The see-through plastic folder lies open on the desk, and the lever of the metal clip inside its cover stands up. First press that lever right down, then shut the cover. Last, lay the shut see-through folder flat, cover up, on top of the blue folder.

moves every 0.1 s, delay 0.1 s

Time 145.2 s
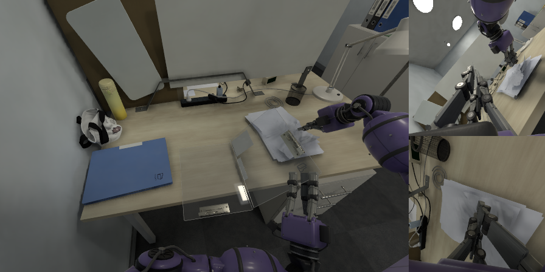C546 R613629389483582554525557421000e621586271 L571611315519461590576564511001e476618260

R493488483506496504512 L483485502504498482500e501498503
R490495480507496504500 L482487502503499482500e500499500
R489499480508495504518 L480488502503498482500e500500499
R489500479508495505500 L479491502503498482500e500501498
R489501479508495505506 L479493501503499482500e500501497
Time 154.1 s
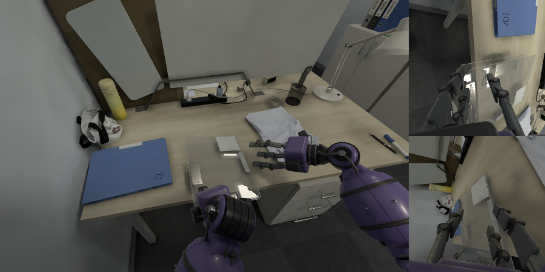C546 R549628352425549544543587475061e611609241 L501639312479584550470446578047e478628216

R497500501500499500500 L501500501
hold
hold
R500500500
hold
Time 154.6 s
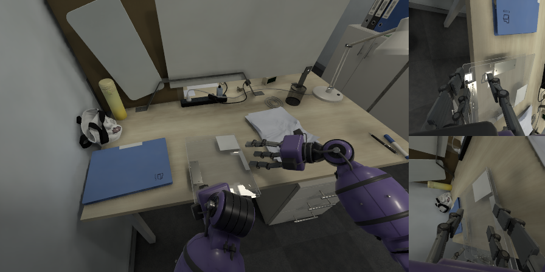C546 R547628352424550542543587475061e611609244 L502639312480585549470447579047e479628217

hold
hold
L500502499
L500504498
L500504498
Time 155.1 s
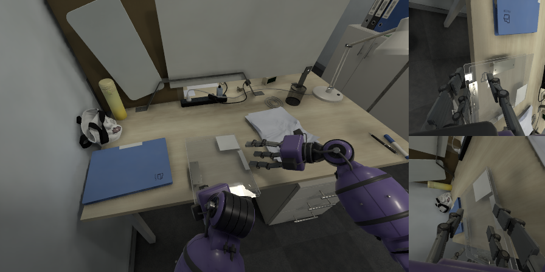C546 R547628352424550542543587475061e611609244 L502640312480585549470447579047e479628217

L501504497
L501504495
L501503493
L501501492
L502499491
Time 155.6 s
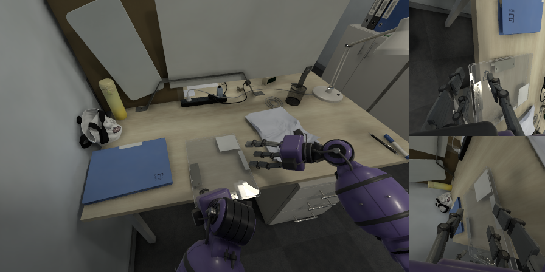C546 R547628352424550542543587475061e611609244 L502641310480585549470447579047e478628214

L502497492
L501495494
hold
hold
L500500500
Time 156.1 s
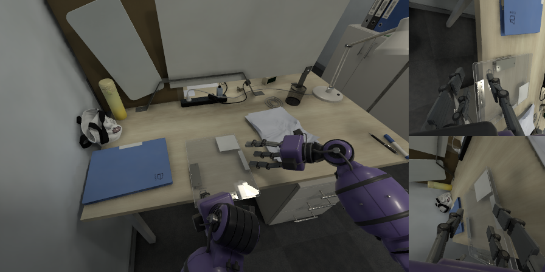C546 R547628352424550542543587475061e611609244 L503640306480585549470447579047e478628211

hold
R501500498 L498500499500500500505
R504500492502502502500 L490500495501499500500e491502495
R508499485504504505500 L480500489501499500512e483504488
R513499474506506508500 L467501482502499501500e474504477
R517498467507507511500 L458502478503499501525e467503469
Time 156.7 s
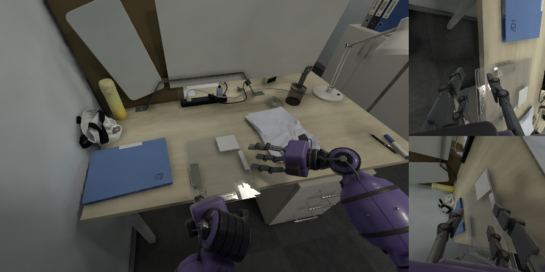C546 R550628347424544547538590477061e610610238 L497640303480584550469446578047e475629209

R519498464508508512500 L454506477503499501500e462500464
R519499465509509512500 L454512479503499502540e459496462
R516502464509510511500 L456519483504500502540e457492462
R509505464508510510500 L458525486504500502540e457489463
R497512465507511509500 L458529487504500502540e459486465
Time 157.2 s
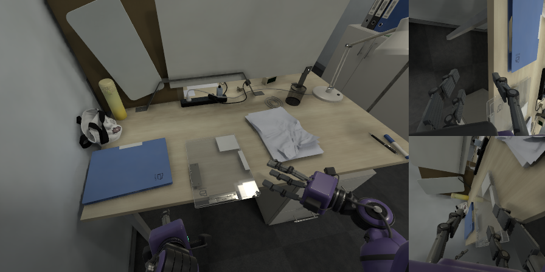C546 R559628328427520565516598487061e597615207 L472647292477580555470440574081e454628189

R487518469506512507500 L461527489503500502530e463484469
R488512481504507503500e479494472 L476517493502500501500e478489482
R496504494501502501500e525483488 Le493496494
Re546478497
Re545477502
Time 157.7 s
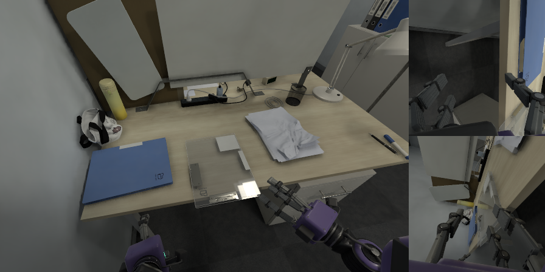C546 R556633317435510576506600493061e583613188 L459656288476577559471437572117e439622177

Re542477505
R499500499e538478507
Re533479508
Re530480510 L500500500
Re527481511
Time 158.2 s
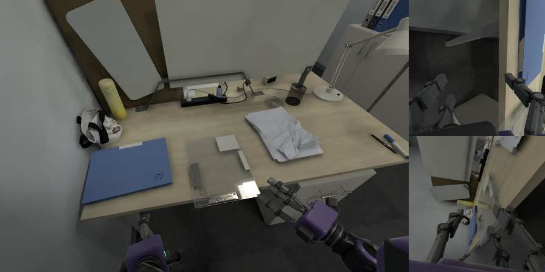C546 R556633317435510575506600493061e605601191 L459656288476577559471437572117e439622177

Re524483512
R500500500e521484512
Re519485512
Re518485511
Re517486513
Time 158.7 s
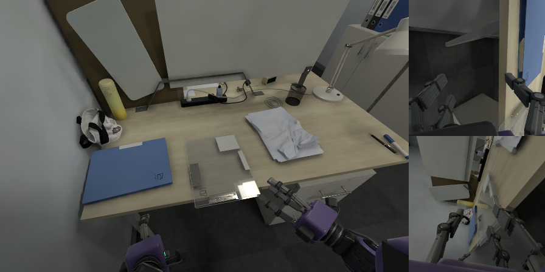C546 R556633317435510575506600492061e618592197 L459656288476577559471437572117e439622177

Re516486513
Re514487514
R497503496501502500500e506494505 L498502499500500500511
R489512484503507502500 L491507497501500501500
R480520474504511503500 L486510495
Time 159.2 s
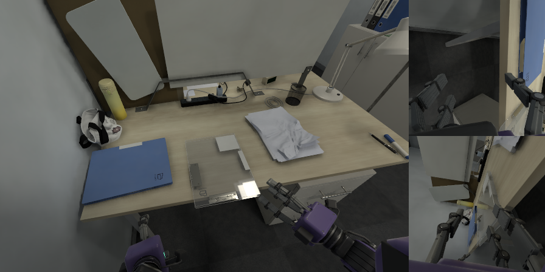C546 R555634315437509577506600493061e625585202 L458657288476577559471437572117e438622176

R473521472504514503500 L490506496501500500500
R471520478503516502500
R469518486501517501500
R467515492499516500500
R465513496498516500500
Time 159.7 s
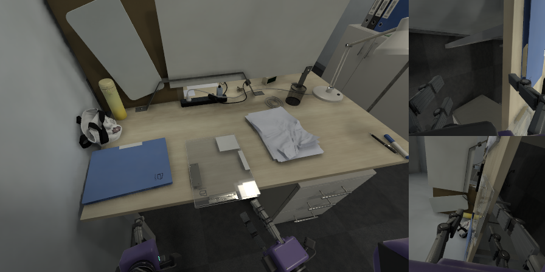C546 R539645304461502592501600498061e591602178 L455659287475576560471436571128e436620174

R467512499498515500500
R473508503498511500500
R483505505498507500500e466503500
R492502503e488502501
hold
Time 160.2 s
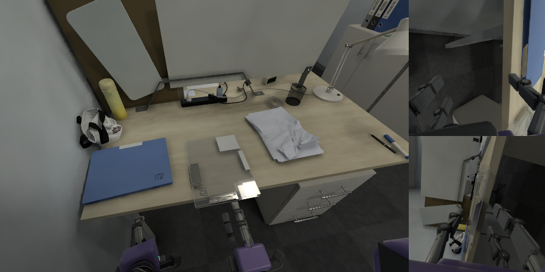C546 R526650305482505598501600495061e555608171 L455659287475576560471435571128e436620174

hold
hold
R499500509502500500491
R497501517504500501481
R496501521504499501500
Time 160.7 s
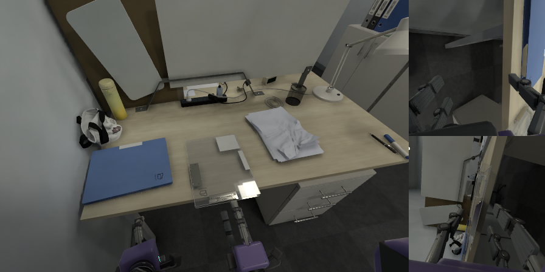C546 R525649307481503598501600497061e554609172 L455658287475576560471435571128e436620174

R496500521502500500476
R497500518501500500500
R497500513
hold
R500500502
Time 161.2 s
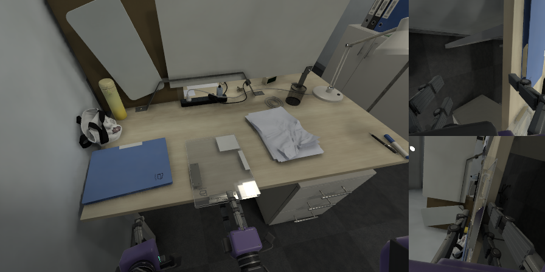C546 R523650316481500598500600500036e553615181 L455659287475576560471436571128e436620174

hold
R500500500500500500474
hold
hold
hold
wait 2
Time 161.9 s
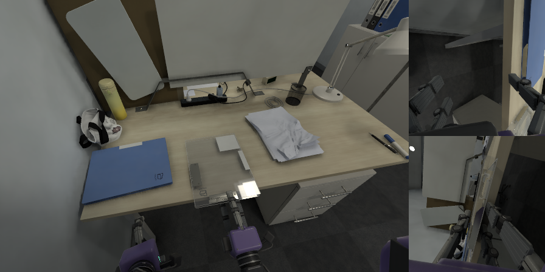C546 R523650316481500598500600500021e553615181 L455659287475576560471436571128e436620174

hold
hold
R500500500499500500492
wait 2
R500489500500500500500
R499477501
R495466505502495500500
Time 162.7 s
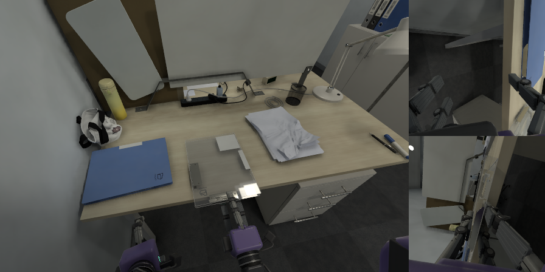C546 R523647316481501598500600499018e553615180 L455659287475576560471436571128e436620174

R490465509503490501500
R486476515502486500500
R483488517502484499500
R482494518501482499500
R482496518500482499500
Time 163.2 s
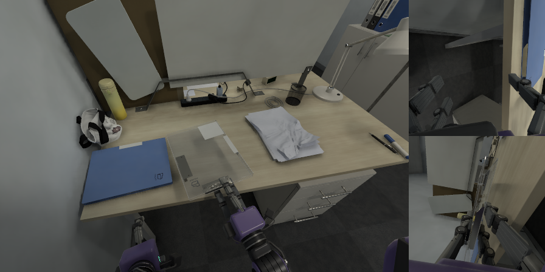C546 R516634323459500591501600500018e572617189 L455659287475576560471436571128e436620174

R482496518500482499500
R482496517500483499500
R483496517500483499500
R483496517500482499500
R483495518500482499500
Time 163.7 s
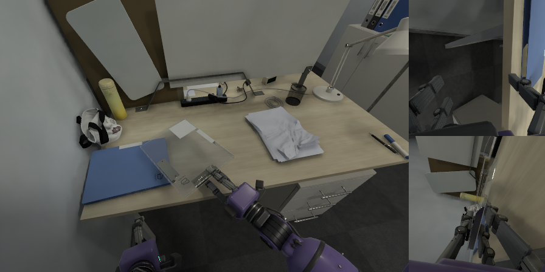C546 R506633333431503572504600500018e601616222 L455658287475576560471435571128e436620174

R482495518499483499500
R482496517499483499500
R483496517500482499500
R484496518500482499500e504460573
R483495518499483498500
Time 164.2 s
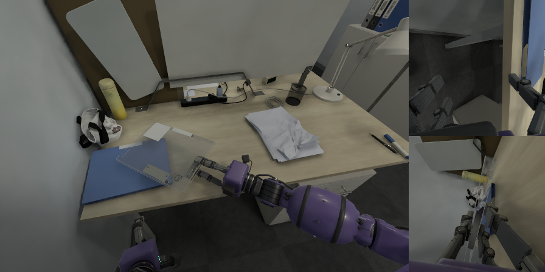C546 R496631342410506544506600500018e614600262 L455659287475576560471435571128e436620174

R483495518499483498500
R483495517500483499500
R483496518500483499500
R482496517499483499500
R482495517499483499500
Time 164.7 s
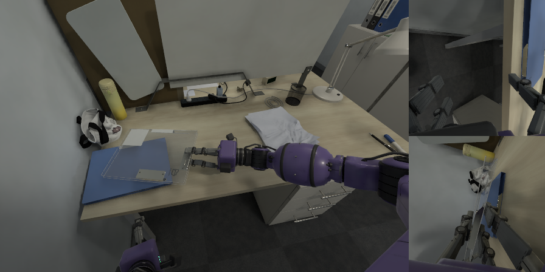C546 R487629352401509512509600501018e606582295 L455659287475576560471436571128e436620174

R482495517500484498500
R482496517500484498500
R483496516499484499500
R486497513499488500500
R490498509500492500500
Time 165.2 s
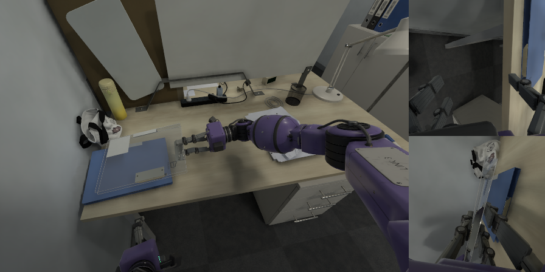C546 R478626361403512478512599503018e583576314 L455659287475576559471436571128e436620174

R495499504
hold
hold
R492503498499499500500
R483507495
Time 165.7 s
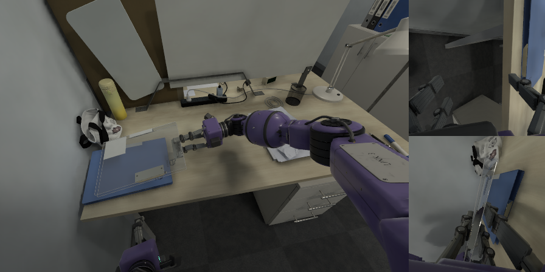C546 R476626362404513474512599504018e575576317 L455659287475576560471435571128e436620174

R477508493500500500500
R478508494
R483507495500500500500
R489507497500500499500
R494506498
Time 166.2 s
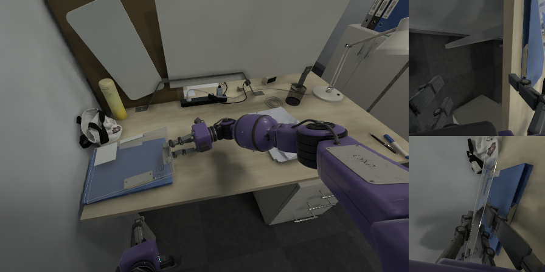C546 R466631359405515473514599504018e569579318 L455659287475576560471436571128e436620174

R497505499
R499504499
Re500509495
Re502515491
Re501517490
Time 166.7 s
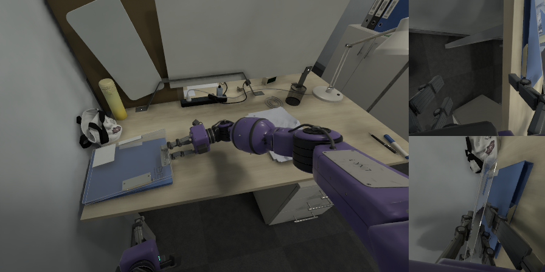C546 R464633359405514473514599504018e567582317 L455659287475576560471436571128e436620174

Re500517490
Re499516490
Re498516490
Re496517489
R500499500500500499540e498512492
